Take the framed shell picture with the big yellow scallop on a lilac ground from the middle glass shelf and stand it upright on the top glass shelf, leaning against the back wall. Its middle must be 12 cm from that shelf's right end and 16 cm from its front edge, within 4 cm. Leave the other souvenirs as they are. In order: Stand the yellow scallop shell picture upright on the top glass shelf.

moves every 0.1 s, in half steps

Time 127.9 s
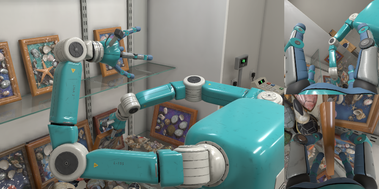C519 R465663587456581538502459591052t500467623i532500623m500532623r465500623e558608586 L494552497578515561561502421126t500573623i573500623m500427623r427500623e454610436

R495522504490500486500t500501500i489500500r501500500
R499518502492500490500t500495500i487500500m500487500r499500500
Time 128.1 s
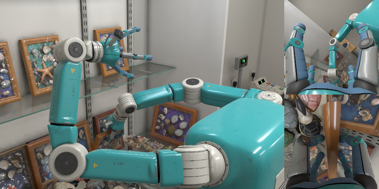C519 R464666587460585534500462593041t500470623i524500623m500524623r466500623e556610584 L494552497578515561561502421126t500573623i573500623m500427623r427500623e454610436

R503512499494500494500i488500500m500488500
R505506496t500507499i495500498m500495498r507500499
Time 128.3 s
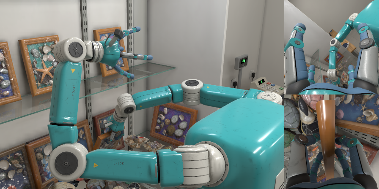C519 R464667587461586533500464593039t500465624i518500624m500518624r465500623e556611583 L494552497578515561561502421126t500573623i573500623m500427623r427500623e454610436

R505502496498500499500t500519494i485500491m500485491r521500493
R504498498t500527489i477500482m500477482r533500485
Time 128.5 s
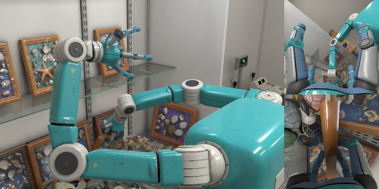C519 R465668587462587532500465594026t500474622i514500620m500514620r474500621e556612583 L494552497578515561561502421126t500573623i573500623m500427623r427500623e454610436

Ri479500485m500479485r526500487
Rt500513495i486500492m500486492r517500494
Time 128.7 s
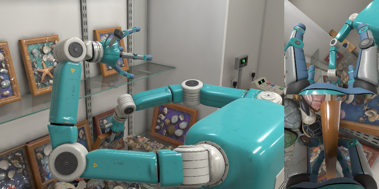C519 R465668587462587532500465594025t500475621i513500619m500513619r475500621e556612583 L494552497578515561561502421126t500573623i573500623m500427623r427500623e454610436

Ri486500492m500486492r517500493
Rt500514494i485500491m500485491r518500492
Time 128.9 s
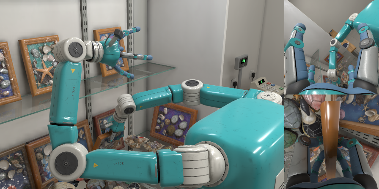C519 R465668587462587532500465594025t500475622i513500620m500513620r475500621e556612583 L494552497578515561561502421126t500573623i573500623m500427623r427500623e454610436

Rr519500492
Rt500515493i484501490m501484490r519501491
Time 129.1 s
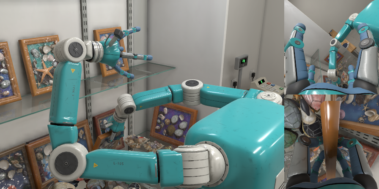C519 R465668587462587532500465594025t500475622i513500620m500513620r475500621e556612583 L494552497578515561561502421126t500573623i573500623m500427623r427500623e454610436

Ri483501489r520501490
Rt500516493i483501489m501483489r521501490
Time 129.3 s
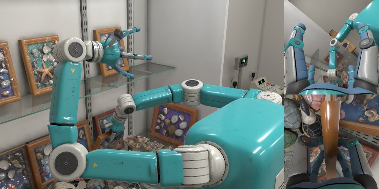C519 R465668587462587532500465594025t500475621i513500620m500513620r475500621e556612583 L494552497578515561561502421126t500573623i573500623m500427623r427500623e454610436

Ri482501489m501482489r521501490
Rt500517492i482501488m501482488r522501489
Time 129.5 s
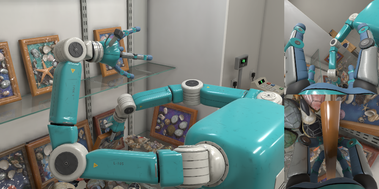C519 R465668587462587532500465594025t500475622i513500620m500513620r475500621e556612583 L494552497578515561561502421126t500573623i573500623m500427623r427500623e454610436

Ri481501488m501481488r523501489
Ri481501487m501481487r523501488
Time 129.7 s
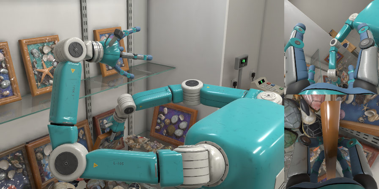C519 R465668587462587532500465594025t500475621i513500620m500513620r475500621e556612583 L494552497578515561561502421126t500573623i573500623m500427623r427500623e454610436

Rt500518492i480501487m501480487r524501488
Rt500518491i480501486m502480486r524501487
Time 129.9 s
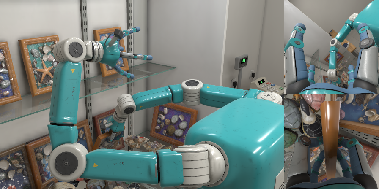C519 R465668587462587532500465594025t500476621i513500620m500513620r475500621e556612583 L494552497578515561561502421126t500573623i573500623m500427623r427500623e454610436

Rt500519491i479501486m502479486r525502487
Rt500519490i479502485m502479485r526502486
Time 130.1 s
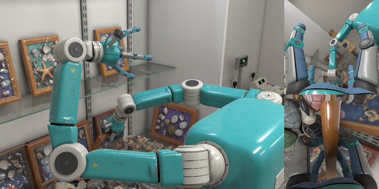C519 R465668587462587532500465594024t500476621i513500620m500513620r475500621e556612583 L494552497578515561561502421126t500573623i573500623m500427623r427500623e454610436

R504492498i478502485m502478485r526502486
R508480495502500501500i478502485m502478485r526502486
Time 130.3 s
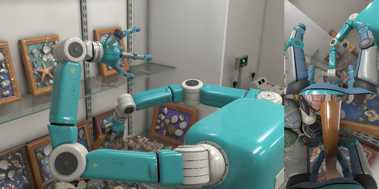C519 R465667587462587532500465594024t500476621i513500620m500513620r475500621e556611583 L494552497578515561561502421126t500573623i573500623m500427623r427500623e454610436

R510464492503500502500i478502485m502478485r526502486
R512450489504500505500i478502485m502478485r526502486
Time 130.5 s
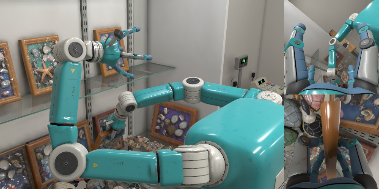C519 R466663586461586533500464593024t500476621i513500620m500513620r475500621e557609584 L494552497578515561561502421126t500573623i573500623m500427623r427500623e454610436

R517438487504500505500i478502485m502478485r526502486
R528434485504500505500t500519490i478502485m502478485r526502485
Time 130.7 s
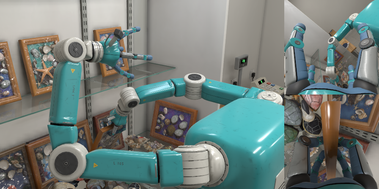C519 R467658585460585534500463593024t500476621i513500620m500513620r475500621e558606586 L494552497578514561561502421126t500573623i573500623m500427623r427500623e454610436

R542434482504500505500i478502485m503478485r526502485
R561440477i478502485m503478485r526503485
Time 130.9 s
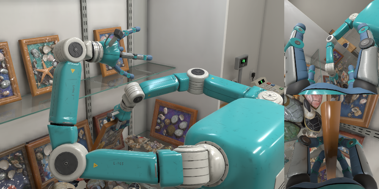C519 R473650583458583536501461592024t500476621i513500620m500513620r475500621e561601589 L494552497578514561561502421126t500573623i573500623m500427623r427500623e454610436

R578444473502500501500i478503485m503478485r526503486
R589444471502500501500i478503485m503478485r526503486
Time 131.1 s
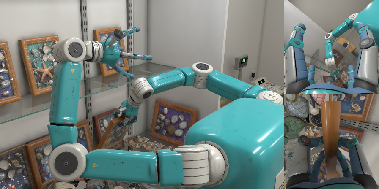C519 R479645580458583536501461592024t500476621i513500620m500513620r475500621e566596594 L494552497578514561561502421126t500573623i573500623m500427623r427500623e454610436

R592446470i478503485m503478485r526503486
R592444470502500501500i478503485m503478485r526503486
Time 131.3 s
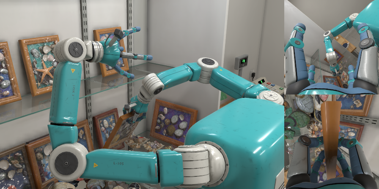C519 R492638577457583536501460592024t500476621i513500620m500513620r475500621e572591598 L494552497578514561561502421126t500573623i573500623m500427623r427500623e454610436

R590442474i478503485m503478485r526503486
R589434482i478503485m503478485r526503486
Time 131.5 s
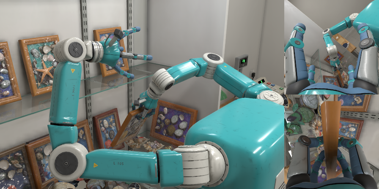C519 R501632574457582537501459591024t500476621i513500620m500513620r475500621e578586601 L494552497578514561561502421126t500573623i573500623m500427623r427500623e454610436

R584428494500500500500i478503485m503478485r526503486
R576418507i478503485m503478485r526503486
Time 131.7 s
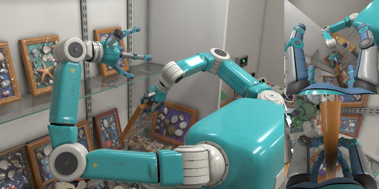C519 R508626574456582537501459591024t500476621i513500620m500513620r475500621e584582603 L494552497578514561561502421126t500573623i573500623m500427623r427500623e454610436

R566414520502502501500i478503485m503478485r526503486
R556410531i478503485m503478485r526503486
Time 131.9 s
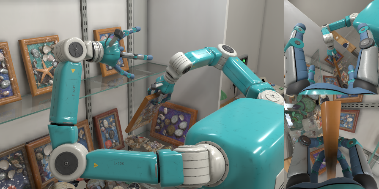C519 R515617576456582538502459591024t500476621i513500620m500513620r475500621e591577605 L494552497578514561561502421126t500573623i573500623m500427623r427500623e454610436

R550408536500500500500i478503485m503478485r526503486
R547408539i477503485m503478485r526503486
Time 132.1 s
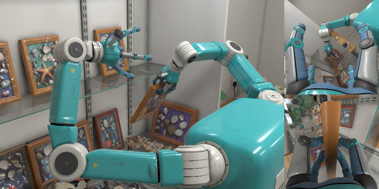C519 R522605581456582537502459591024t500476621i513500620m500513620r475500621e598574606 L494552497578514561561502421126t500573623i573500623m500427623r427500623e454610436

R547408541502500501500t500519491i477503484m503478485r526504486
R548406540i477503484m503478484r526504486
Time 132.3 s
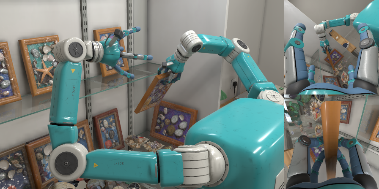C519 R527596586456581538502459591024t500476621i513500620m500513620r475500621e605572607 L494552497578514561561502421126t500573623i573500623m500427623r427500623e454610436

R547408539i477503484m504478484r526504486
R547408539i477504484m504478485r526504486e549476493
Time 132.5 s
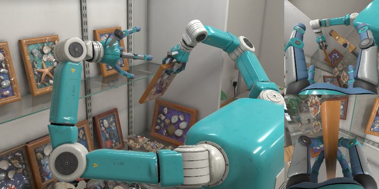C519 R530588589456581538502459591024t500476621i513500620m500513620r475500621e610569607 L494552497578515561561502421126t500573623i573500623m500427623r427500623e454610436

R547408541i477504484m504478485r526504486
R547406541502500501500i477504484m504477484r526504486
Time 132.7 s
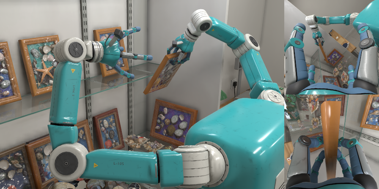C519 R537576595456581538502459591024t500476621i513500620m500513620r475500621e615567606 L494552497578515561561502421126t500573623i573500623m500427623r427500623e454610436

R547408541i477504484m504477484r526504486
R539412550i477504484m504477484r526504486
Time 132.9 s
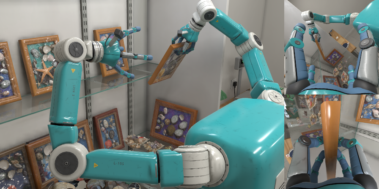C519 R540569599456581538502459591024t500476621i513500620m500513620r475500621e618565605 L494552497578515561561502421126t500573623i573500623m500427623r427500623e454610436

R527420562502500501500i477504484m504477484r525504486e521474482
R507438580t501518491i477504484m504477484r525504486e508478484
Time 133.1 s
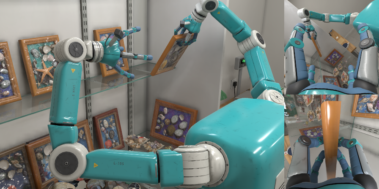C519 R544559608455581538501459591024t500476621i513500620m500513620r475500621e620562603 L494552497578515561561502421126t500573623i573500623m500427623r427500623e454610436

R488458591i477504484m504477484r525504486
R468484596i477504484m504477484r525504486
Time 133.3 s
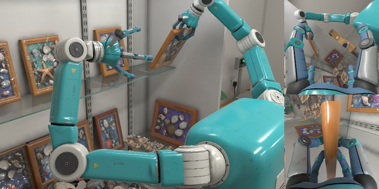C519 R542556618455581537501459591024t500476621i513500620m500513620r475500621e619561602 L495552497578515561561502421126t500573623i573500623m500427623r427500623e454610436

R456500597i477504484m504477484r525504486
R452508592i477504484m504477484r525504486
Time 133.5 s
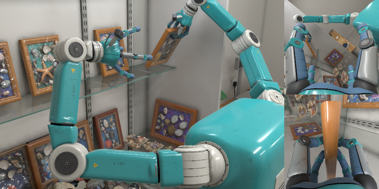C519 R537556626456581537501459591024t500476621i513500620m500513620r475500621e614562602 L494552497578515561561502421126t500573623i573500623m500427623r427500623e454610436

R454506585i477504483m504477484r525504486
R461506574i477504483m504477484r525505486
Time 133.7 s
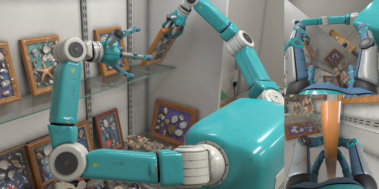C519 R531558638456582537501459591024t500476621i513500620m500513620r475500621e607562601 L494552497578515561561502421126t500573623i573500623m500427623r427500623e454610436

R468504563i477504483m504477484r525505486
R474502550i477504483m504477484r525505486
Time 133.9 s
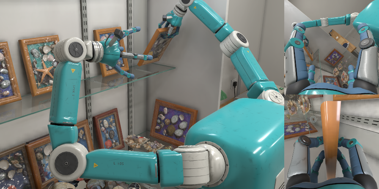C519 R527559645455582537501459591024t500476621i513500620m500513620r475500621e601563599 L494552497578515561561502421126t500573623i573500623m500427623r427500623e454610436

R480500539i477504483m504477484r525505486
R489496521t501518491i477504483m504477484r525505486
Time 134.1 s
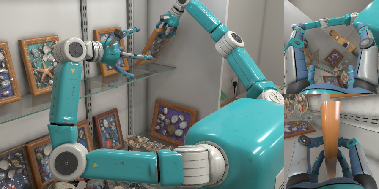C519 R525560649455581537501459591024t500476621i513500620m500513620r475500621e595562597 L494552497578515561561502421126t500573623i573500623m500427623r427500623e454610436

Rt501518491i477504483m505477484r525505486
Rt501518491i477505483m505477484r525505486
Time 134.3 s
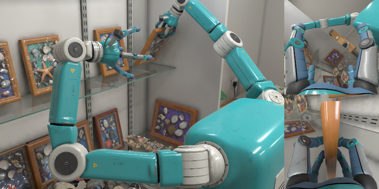C519 R525559649455581537501459591024t500476621i513500620m500513620r475500621e593562595 L494552497578515561561502421126t500573623i573500623m500427623r427500623e454610436

R507494497502502501500t501518491i476505483m505477483r525505486
R504496498t501518491i476505483m505477483r525505486
